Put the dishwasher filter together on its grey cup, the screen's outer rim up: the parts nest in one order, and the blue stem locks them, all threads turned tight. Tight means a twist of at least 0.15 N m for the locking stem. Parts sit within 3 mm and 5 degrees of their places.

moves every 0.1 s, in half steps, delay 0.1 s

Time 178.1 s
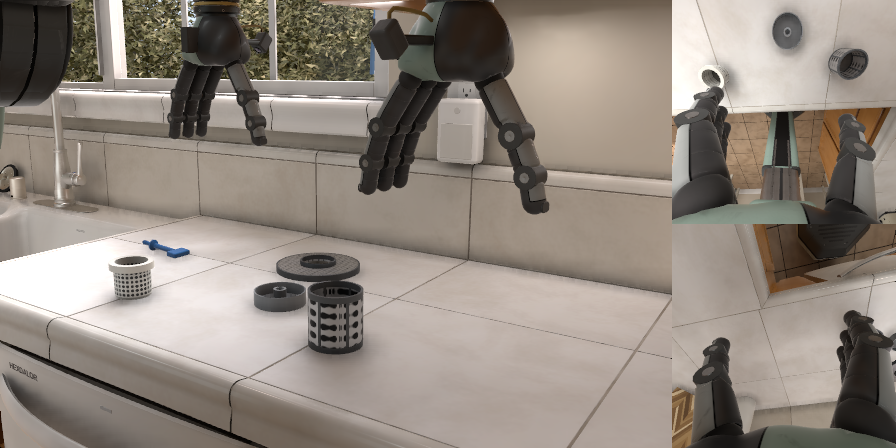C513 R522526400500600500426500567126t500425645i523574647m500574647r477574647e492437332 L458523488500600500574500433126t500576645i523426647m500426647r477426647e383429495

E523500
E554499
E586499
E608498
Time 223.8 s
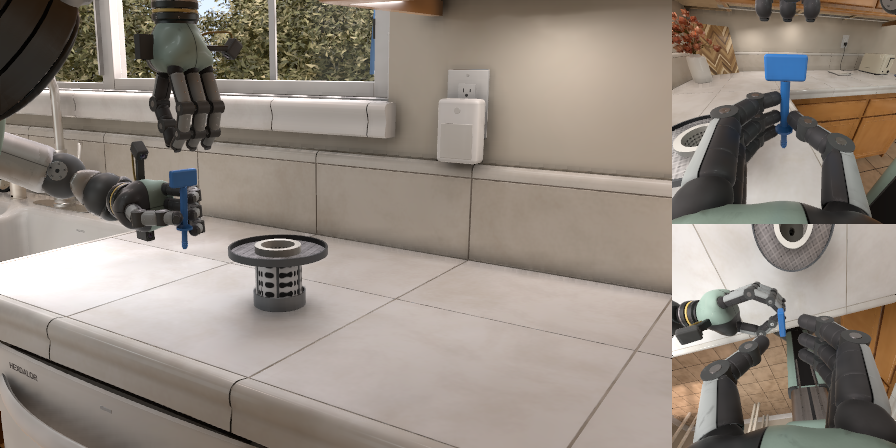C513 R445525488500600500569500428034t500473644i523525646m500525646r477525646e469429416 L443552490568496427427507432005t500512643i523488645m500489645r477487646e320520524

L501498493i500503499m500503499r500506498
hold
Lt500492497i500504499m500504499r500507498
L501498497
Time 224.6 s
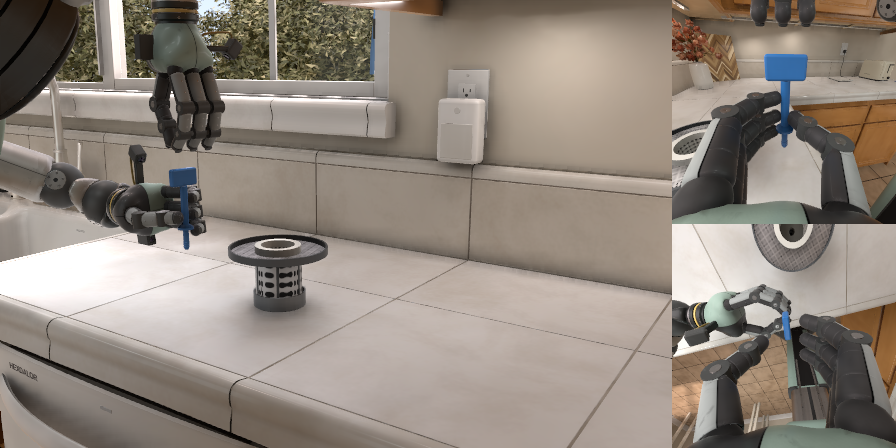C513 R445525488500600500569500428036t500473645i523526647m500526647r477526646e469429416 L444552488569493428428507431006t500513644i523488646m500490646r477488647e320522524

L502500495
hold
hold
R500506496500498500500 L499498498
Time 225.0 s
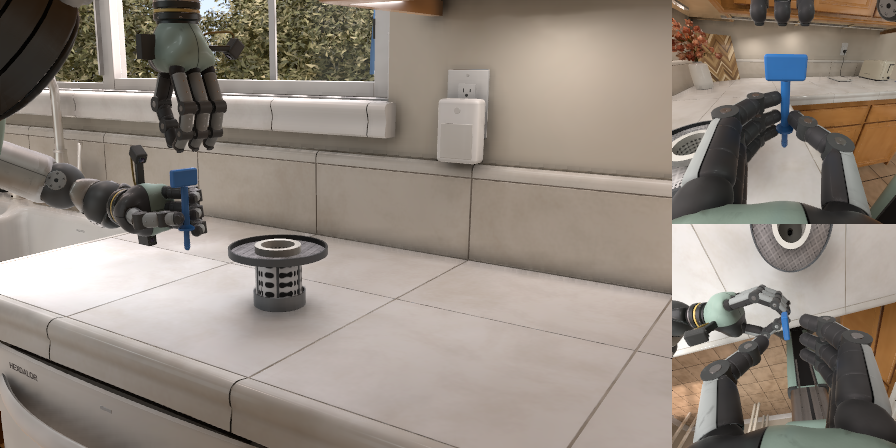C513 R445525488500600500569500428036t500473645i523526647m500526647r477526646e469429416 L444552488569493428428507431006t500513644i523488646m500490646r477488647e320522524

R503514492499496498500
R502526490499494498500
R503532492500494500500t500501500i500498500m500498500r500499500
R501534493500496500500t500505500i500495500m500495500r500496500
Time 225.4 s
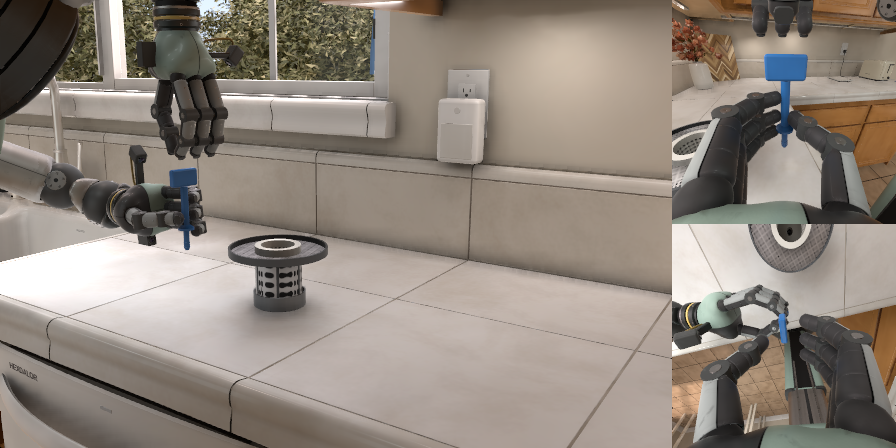C513 R446528487501600500571499430036t500473645i523526647m500526647r477526646e470430417 L444552488569493428428507431006t500513644i523488646m500490646r477488647e320522524

R502532495t500508500i500492500m500492500r500492500
R500524496t500511500i500489500m500489500r500490500
R500512496t500511500i500490500m500490500r500489500
R500504496t500503500i500498500m500498500r500499500
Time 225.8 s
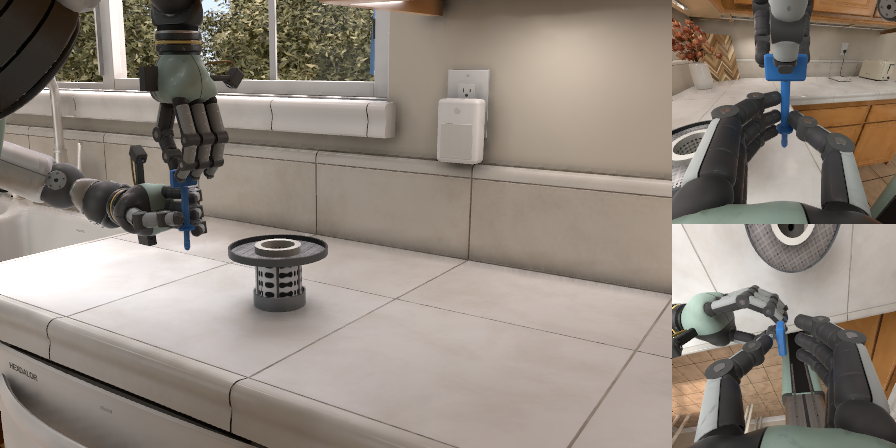C513 R446535487501600500572499431022t500479645i523519647m500519647r477520646e471433419 L444552488569493428428507431006t500513644i523488646m500490646r477488647e320522524

Rt500509497i500495498m500495498r500496499
Rt500515493i500492497m500492497r500492497
Rt500520491i500489496m500489496r500489496
Rt500516493
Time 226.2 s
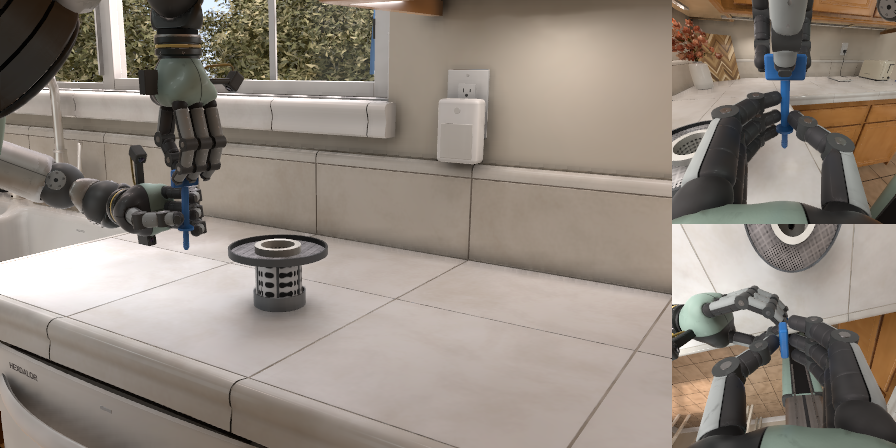C513 R446536487501600500572499431007t500488643i523512645m500513645r477514645e472433419 L444552488569493428428507431006t500513644i523488646m500489646r477488646e320522524

Ri500492497m500490496r500493498
Rm500489496
hold
Ri500492497 Lt500493497i500503499r500505498
L499498498t500498499i500501499m500501499r500502499
Lt500501500i500499500m500499500r500499500
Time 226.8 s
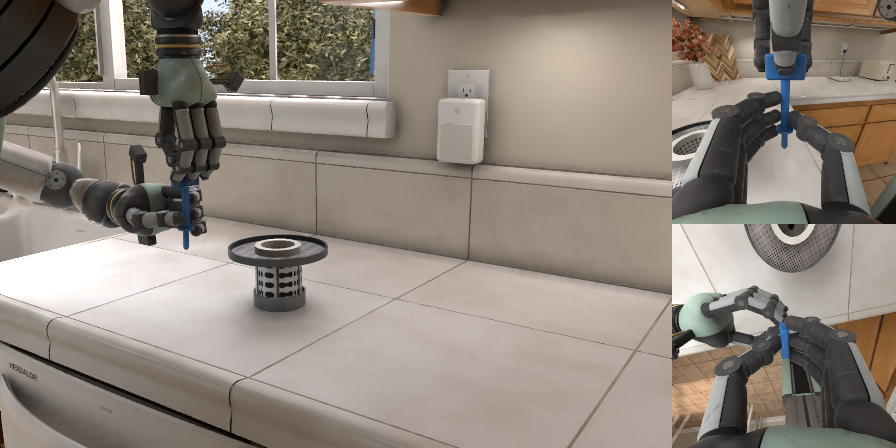C513 R446536487501600500572499431005t500490643i523510645m500512645r477511645e472433419 L444552488569493428428507431006t500513644i523488646m500489646r477488646e320522524

L499498498
Lt500501500i500499500m500499500r500499500
L499498498t500501500i500498500m500499500r500499500
Lt500503500i500496500m500497500r500497500
Lt500507500i500493500m500492500r500492500
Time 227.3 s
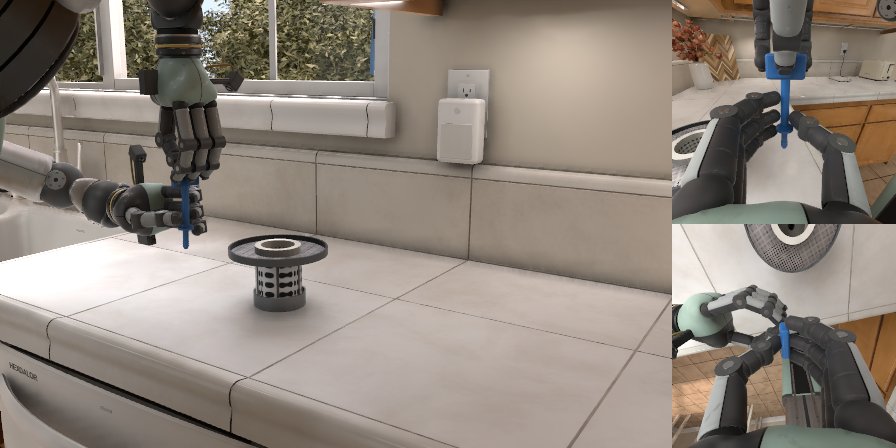C513 R446536487501600500572499431005t500490643i523510645m500512646r477511645e472433419 L444552489569493428428507431010t500515644i523487646m500488646r477486647e320522524

L499500498t500510500i500490500m500489500r500489499
L491500505i500492501r500492500
R502500499500498500500 L483502516m500494500
R514500504504492498500 L476510535502496504500
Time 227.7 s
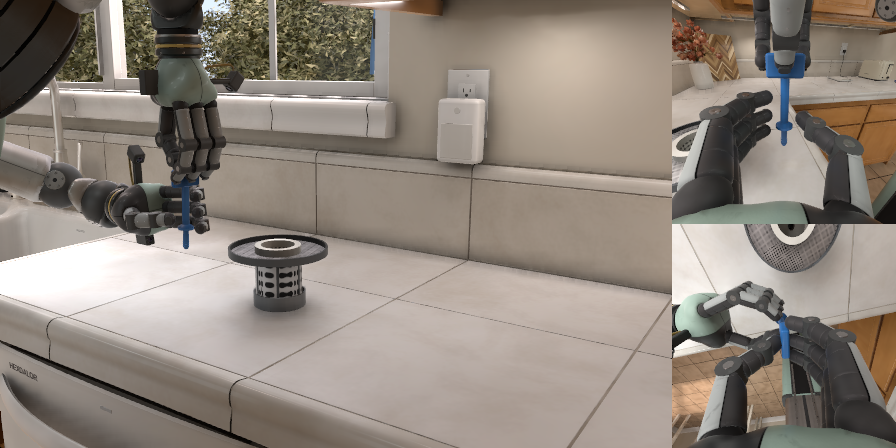C513 R446536487501600500572499431005t500490643i523510645m500512646r477511645e472433419 L442552490569493428428507431028t500524644i523478646m500478646r477476646e319522524

R530500514507482496500 L470522554503494505500t500503500i500498500m500498500r500499500
R556502529510466493500t500515493m500489496r500492497 L480540565506488511500t500505501i500495500m500495501r500495500
R580504544512452489500 L493556569507480514500t500508501i500491500m500492501r500492500
R589504548515448485500 L512568566508476519500t500511500i500489500m500489500r500489500
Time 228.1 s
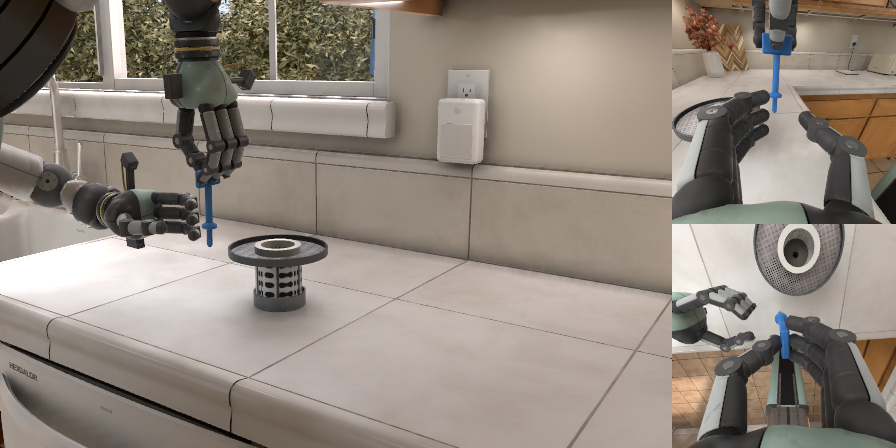C513 R455536492505600506584499446005t500490643i523510645m500512646r477511645e472433419 L437559503574499433433505426036t500527645i523474647m500474647r477474647e316520523

R585504546515450485500 L527576560509472522500t500512500i500488500m500488500r500489500
R566502535511460487500e518514504 L534576557509472522500t500513500i500488500m500488500r500488500
R542500521507474492500e523520506 L531570551510472519500t500513500i500488500m500488500r500488500
R517498507504488495500e514514506 L523550535507480514500t500513500i500488500m500488500r500488500
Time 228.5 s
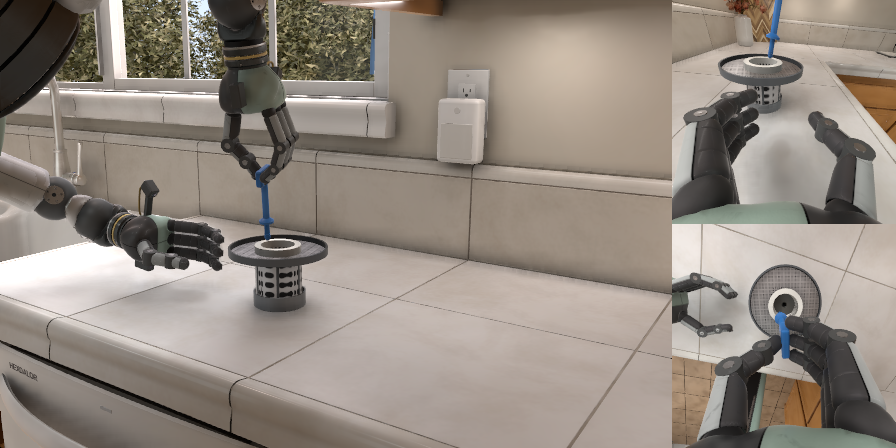C513 R471537502510598517597494476004t500490643i523510645m500512646r477511645e474434419 L443576517585514449449500414062t500540645i523460647m500460647r477461647e318522523

R504498498 L513530520505486509500t500513500i500488500m500488500r500488500
L506512508t500513500i500488500m500488500r500488500
Lt500513500i500488500m500488500r500488500
Lt500512500i500490500m500490500r500490500
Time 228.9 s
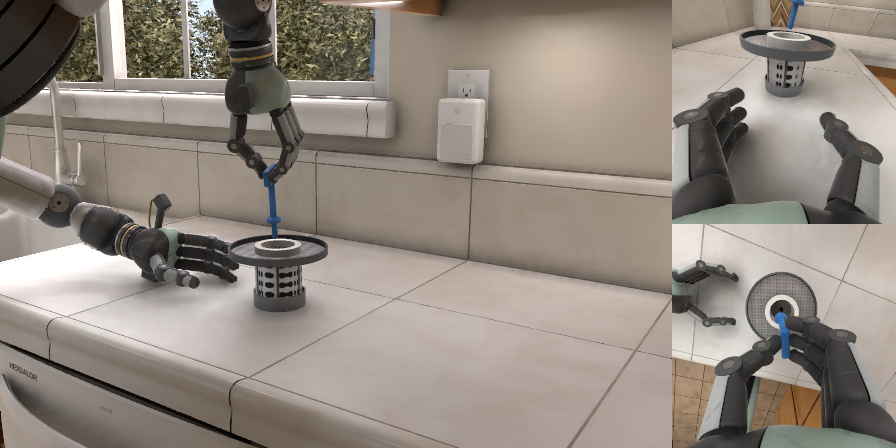C513 R473537503511598518598493479004t500490643i523510645m500512646r477511645e476435419 L446582522588520457456500410091t500554645i523446647m500446647r477446647e320525523

Li500494499m500494499
hold
Lt500502499
L498498496m500499500
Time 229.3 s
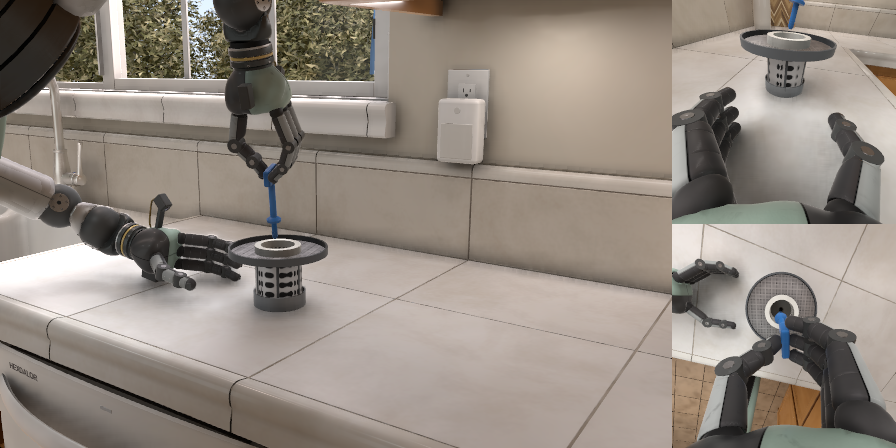C513 R473537503511598518598493479004t500490643i523510645m500512646r477511645e476435419 L446582522588521457456500410107t500563646i523439647m500439647r477438647e320525523

R500500496 L500498496
R502504499496500500500 L511498492
R505512502494500501500 L524498485e522502507
R505522506490500503500e501530531 L540498477
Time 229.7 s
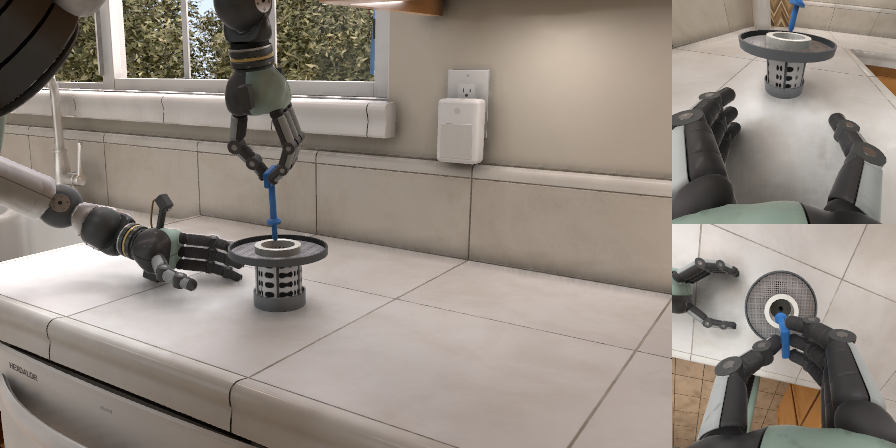C513 R473538503511598516598492479004t500490643i523510645m500512646r477511645e475436420 L448582521588520457456500410108t500564645i523438646m500438647r477438647e321525523

R506528508488500502500e501542540 L555496471
R506530511487500500500e491542543 L560498468
R503530510488500502500e488542542 L557496470t500497500i500503500m500502500r500501499
R500528509488500502500e489546544 L554496469t500494500i500506500m500506500r500504499
